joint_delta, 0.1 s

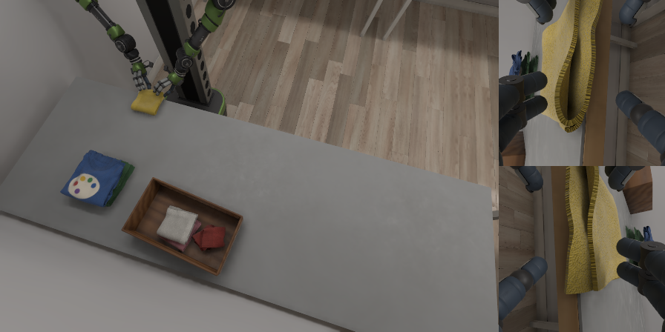R joints -66 -29 79 -28 -20 64, 262 -27 794, 78 53 -33, 38 0 92, 60, tips 0 -39 146, 12 38 146, -12 38 146. L joints -51 -33 80 -4 -15 28, 262 61 793, 78 -53 -33, -38 1 -92, 59, tips 0 39 146, 12 -38 147, -12 -38 147. Torso joints 787. Base. Camera 887 732 1835, -33 -9 -94, -28 96 1

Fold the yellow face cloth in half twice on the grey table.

R444514461302491721501t500500499i500500500m500500500 L402512462114508944501t500501500i500500500m500500500 T501 B500500500
